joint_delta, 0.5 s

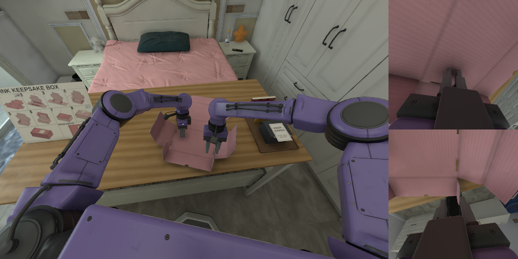R joints 108 11 56 88 -28 -82 75, 435 -12 116, -29 1 -96, 12 -99 -5, 34. L joints 95 12 41 57 -24 -82 -24, 561 164 18, -26 1 -97, -93 -27 24, 12. Torso joints 803. Base. Head 10 53. Camera 120 12 680, 59 11 -80, 18 -98 0

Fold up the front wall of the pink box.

R501474541555393536379500 L489496498491503494499499 E500500
